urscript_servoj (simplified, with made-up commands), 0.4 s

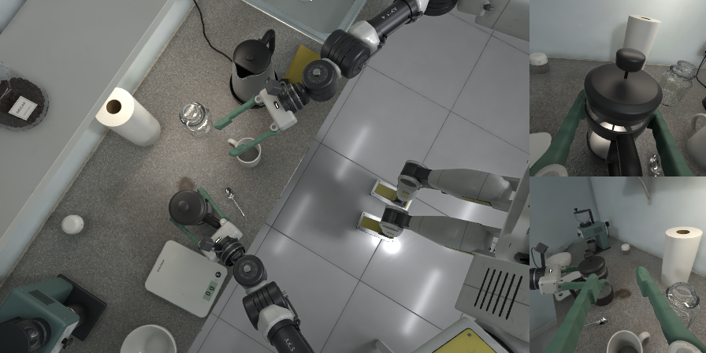R joints 105 7 -85 77 -11 -18 -101, 746 207 245, 57 78 -26, 81 -59 0, 60. L joints -53 125 37 93 23 -16 -80, 781 401 127, 89 -29 -35, -30 -95 0, 88. Torso joints 439. Camera 579 353 1012, 6 -13 -99, -90 -44 0
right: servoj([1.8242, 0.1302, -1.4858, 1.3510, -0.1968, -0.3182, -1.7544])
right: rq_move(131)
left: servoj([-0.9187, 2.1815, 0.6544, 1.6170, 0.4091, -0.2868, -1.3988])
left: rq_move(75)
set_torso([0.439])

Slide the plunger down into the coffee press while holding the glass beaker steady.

left: servoj([-0.9410, 2.1858, 0.6511, 1.5957, 0.4327, -0.2774, -1.4003])
left: rq_move(0)
